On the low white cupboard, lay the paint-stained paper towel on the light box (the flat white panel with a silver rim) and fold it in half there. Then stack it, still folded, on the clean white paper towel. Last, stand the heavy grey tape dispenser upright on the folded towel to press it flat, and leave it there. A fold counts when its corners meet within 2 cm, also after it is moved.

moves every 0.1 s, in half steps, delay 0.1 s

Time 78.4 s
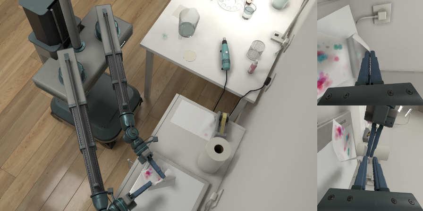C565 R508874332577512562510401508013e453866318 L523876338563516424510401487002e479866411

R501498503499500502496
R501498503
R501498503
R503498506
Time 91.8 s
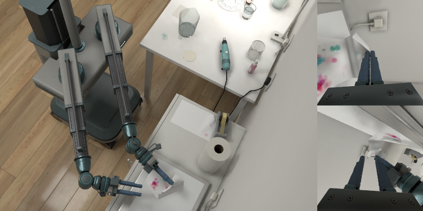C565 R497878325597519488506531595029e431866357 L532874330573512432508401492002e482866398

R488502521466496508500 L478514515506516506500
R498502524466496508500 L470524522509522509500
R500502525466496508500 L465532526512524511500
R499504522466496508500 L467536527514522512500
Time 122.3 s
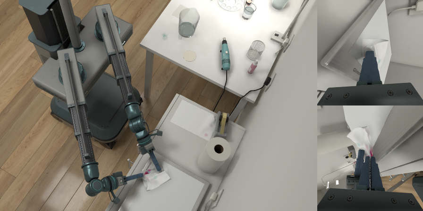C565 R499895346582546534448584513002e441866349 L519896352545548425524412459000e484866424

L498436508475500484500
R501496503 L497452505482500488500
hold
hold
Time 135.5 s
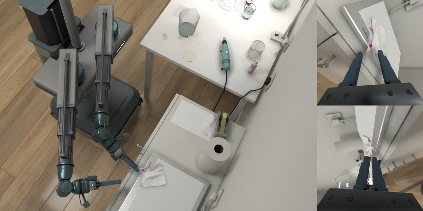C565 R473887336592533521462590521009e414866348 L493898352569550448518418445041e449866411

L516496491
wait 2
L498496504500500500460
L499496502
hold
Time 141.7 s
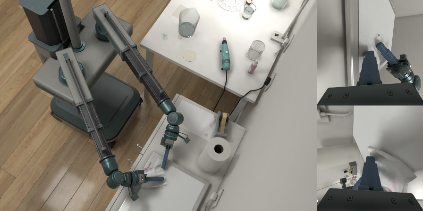C565 R524896342586548514450587506000e460866356 L523897355479549416488413452000e524866430

R502498496500502500500
R504498493500506500500
R504498489500510500500
R504498489500510500500
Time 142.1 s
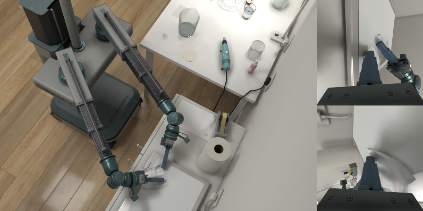C565 R524897340587549510450586508000e460866357 L523897355479549415488413452000e524866430

R504496493500508500500
R502496496
hold
hold
hold
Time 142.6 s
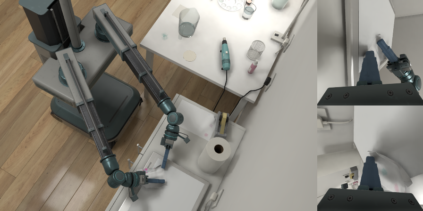C565 R525897339587549507451586510000e460866357 L523897355479549415488413452000e524866430

hold
R500494500
R500492496499500497500
R501494489
R503496486
R504496484
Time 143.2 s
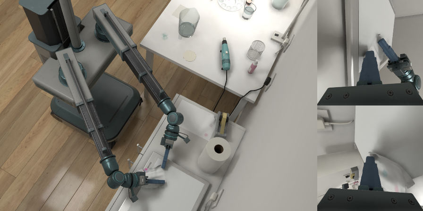C565 R525896337588548507452587510000e460866356 L523897355479549416488413452000e524866430

R503498486
R502500492501500503500
R501502498
R501500503499500502500
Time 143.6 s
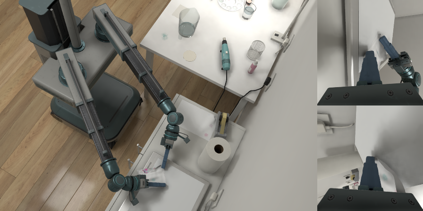C565 R526896334587548507451587510000e461866353 L523897355479549416488413452000e524866430

R501496503498500499500
R497476505501500489500
R487456502503500479500 L498498504500500500500
R460454489505500478500 L498484508493496501500
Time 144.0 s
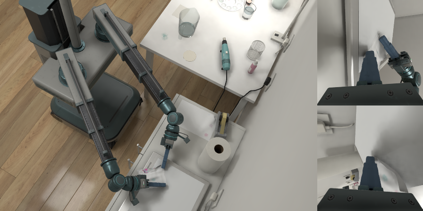C565 R526895335588546508453588510000e461866353 L523897355479549415488413452000e524866430

R435462478507500483500 L497468514485490503500
R421466470509498487500 L489458524480482503500
R418468471509498487500 L482458533481476501500
R415476480509498491500 L474466538486472501500
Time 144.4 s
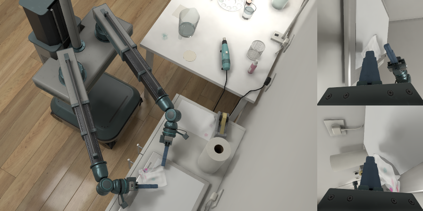C565 R512887330594533510466593515000e444866346 L522891358486540409493408461000e516866438

R412484497509496496500 L474474538488470500500
R410490505507496499500 L476478535491472500500
R408494509507496499500 L477480529491478500500
R409496512508496502500 L488486518496486500500
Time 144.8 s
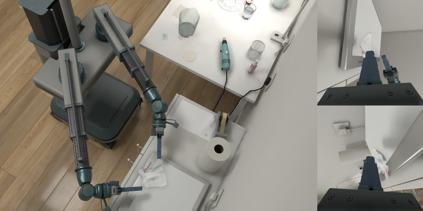C565 R496885328595530514468593520000e432866344 L518887364503533406500406467000e504866446

R415496510508494502500 L495492509
R446496507504496500500 L501496503500500500500
R480496503
hold
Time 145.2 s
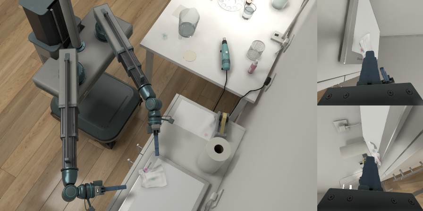C565 R480885330594529518467591524000e419866344 L516886367508531405502405469000e500866449

hold
hold
hold
R491500511499500502500 L488500498503490499510
R483502518 L476504494503480499500
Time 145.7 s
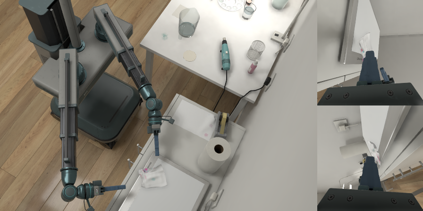C565 R480885330594529518467591523000e419866344 L516886366509532405502405469000e500866449

R479502521501500503500 L465502492503476499500
R482502520500500504500 L469502494503474499500
R483502518 L468502492503474499505
R483502518 L468500492503474499500
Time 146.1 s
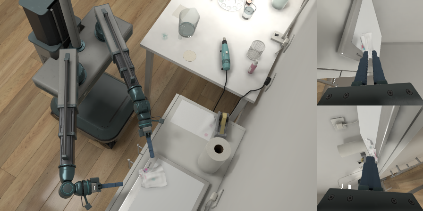C565 R476886334593532518465591523000e416866347 L509887364525534409507406467015e488866446

R484502516498500504500 L470500493503476499506
R489502512 L468502492503474499500
L465504490504468500506
L464506487505466498500
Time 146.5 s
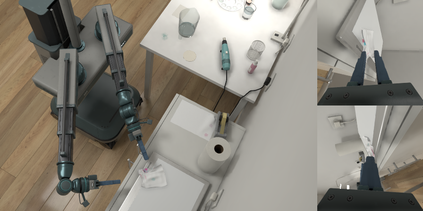C565 R473887336593533518463590523000e414866350 L501889362543536417514407467027e469866439

R501496503 L468508487507466499506
L471512486508466502500
L471514486507466504505
L471514486509468505500
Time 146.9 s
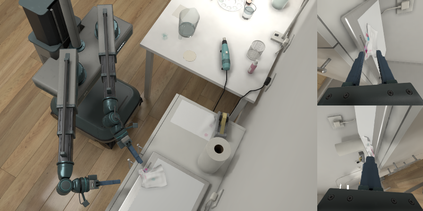C565 R473887336593533518463590523000e414866350 L494892358562541432523409466038e455866426

L474514486509472505500
L477512487507476504500
L482508492505480503500
L488504498504486502500
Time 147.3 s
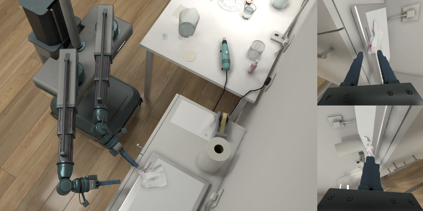C565 R473887336593533518463590523000e414866350 L490894356571545445531411466038e447866417

L496500500502494501503
hold
hold
hold
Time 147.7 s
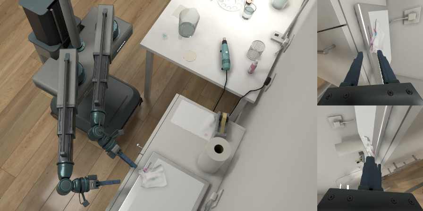C565 R473887336593533518463590523000e414866350 L489895355573546449533412466041e445866413

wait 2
R499496502
hold
L505500496502500501500
L515506485503500504500
L523506479503500504500
L528504479501500503497
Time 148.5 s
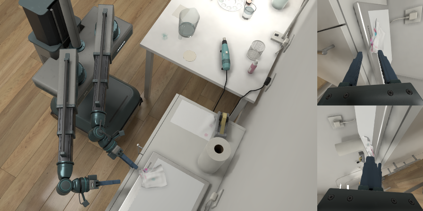C565 R473887336593533518463590523000e414866350 L490896354572548450533412465041e446866411

L528500483
L524498486
L516496491500500500500
hold
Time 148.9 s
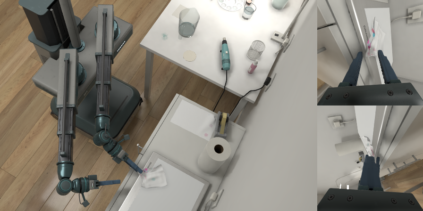C565 R473887336593533518463590523000e414866350 L496897349571549450535413465038e452866406

hold
L499496502500500500462
hold
hold
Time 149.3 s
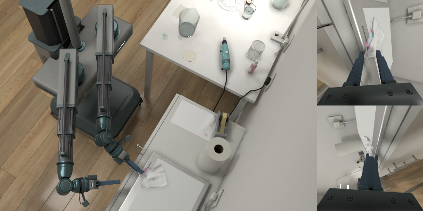C565 R473887336593533518463590523000e414866350 L497897349571549450535413465024e452866406

hold
hold
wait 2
L502484501496498495500
L504470500490498490500
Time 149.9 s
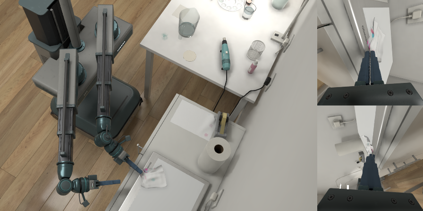C565 R473887336593533518463590523000e414866350 L497897349571549450535413465002e452866406

L508456498485496485500
L514446496483494481500
L520440493480494478500
L524438490480494478500
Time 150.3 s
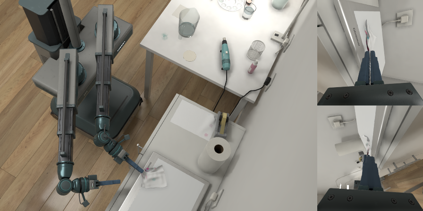C565 R473887336593533518463590523000e414866350 L499888348578535448526407475002e450866406

L528438490480494478500
L531438490481492480500
L533440491481492480500
L533444491483492481500
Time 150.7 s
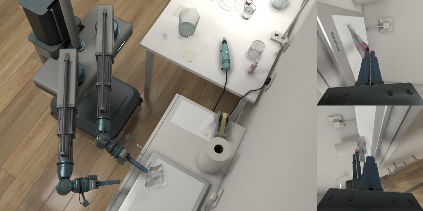C565 R473887336593533518463590523000e414866350 L505877345584517449513401489002e453866402

L527452492486494483500
L520464493491496488500
L511478497495498493500
hold
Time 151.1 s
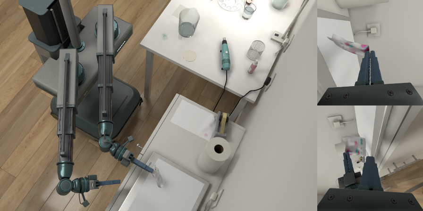C565 R473887336593533518463590523000e414866350 L510869343587504451503400497002e455866399

L500494504498500499500
hold
L499496502
L501494503
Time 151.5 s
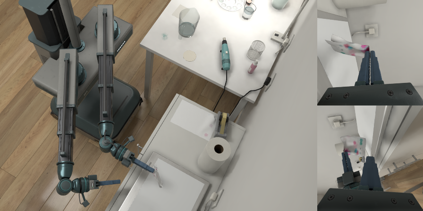C565 R473887336593533518463590523000e414866350 L511868343587503451503400498002e455866399

L506480510497498494500
L514466524493494487500
L531468551493490487500
L547478581495486493500
L556486597497484496500
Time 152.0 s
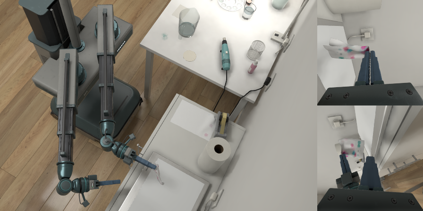C565 R473887336593533518463590523000e414866350 L514864348589497455497400501002e457866402

L556492597499484497500
L556494597498484499500
L555496594498484499500
L554496596500484500500
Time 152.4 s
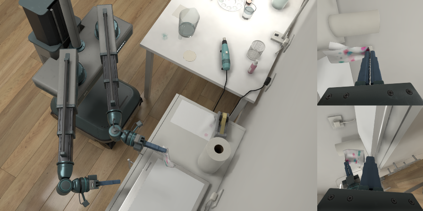C565 R473887336593533518463590523000e414866350 L527863370594495466495400502002e467866418

L555496594500484500500
L557498595500482500500
L558500594500482500500
L561502593499482502500
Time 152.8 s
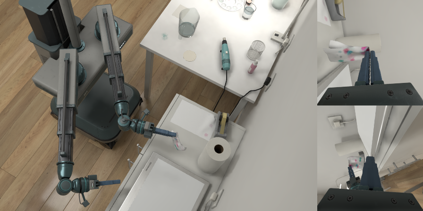C565 R473887336593533518463590523000e414866350 L538863387597495476495400501002e473866427

L562502591499484502500
L563504589501484503500
L562504591501484503500
L562506591500482504500
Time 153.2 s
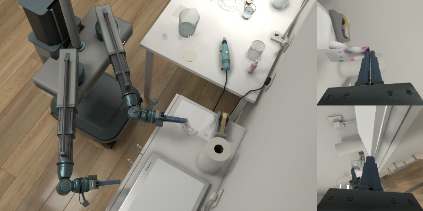C565 R473887336593533518463590523000e414866350 L553864408599497489497400500002e485866441

L561506588500482504500
L556504581498484504500
L549502573499486502500
L537500557499490502500
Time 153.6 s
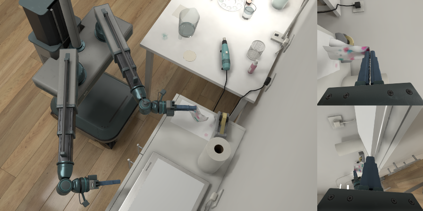C565 R473887336593533518463590523000e414866350 L564866423600499499499400500002e492866447

L526500540499492502500
L513500521
hold
hold
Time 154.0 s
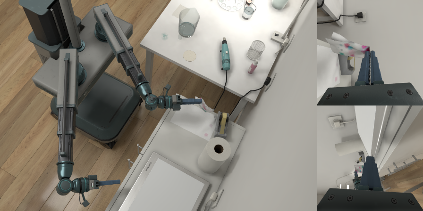C565 R473887336593533518463590523000e414866350 L570867432600501505501400500002e497866452

hold
hold
hold
hold
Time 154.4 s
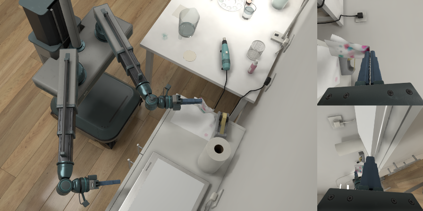C565 R473887336593533518463590523000e414866350 L570867432600501505501400500002e497866452

hold
hold
hold
hold
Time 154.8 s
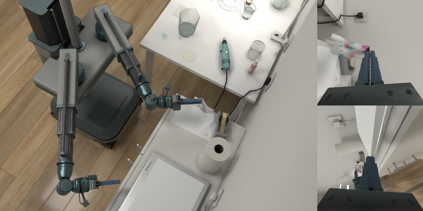C565 R473887336593533518463590523000e414866350 L570867431600501505501400500002e497866452

hold
L509504509501500503500
L515512515501500507500
L511518513500500509500
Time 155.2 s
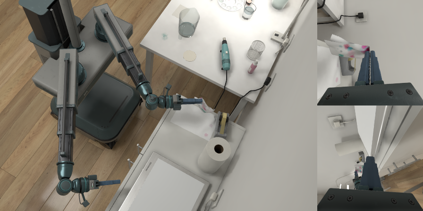C565 R473887336593533518463590523000e414866350 L572868433600503505503400500002e498866453

L498520508499500511500
L484518507499500511500
L474518506499500511500
L465518506499500511500
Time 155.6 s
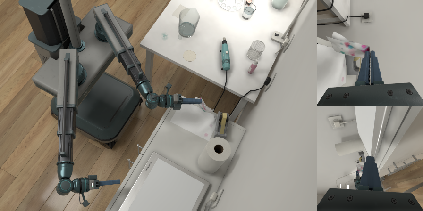C565 R473887336593533518463590523000e414866350 L569872434599510505510400500002e496866454

L460520503499500511500
L459524496498498512500
L460526489499496513500
L464526478499494513500
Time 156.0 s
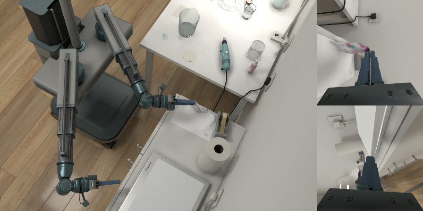C565 R473887336593533518463590523000e414866350 L561877433598518506518402501002e490866453

L472524473498492512500
L484514480498494508500
hold
hold
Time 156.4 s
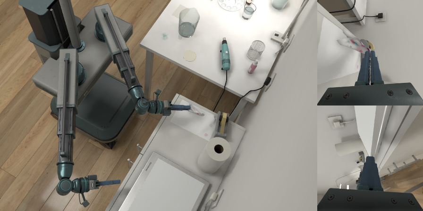C565 R473887336593533518463590523000e414866350 L557881428597524510523403503002e488866447

hold
hold
L516476509501502489500
L535454515502504480500
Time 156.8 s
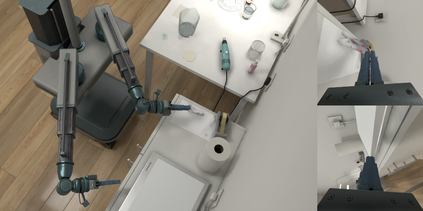C565 R473887336593533518463590523000e414866350 L557881428597523509523403502002e488866447

L555446521502506476500
L565448520501508478500
L566458516501508482500
L557474509501506489500
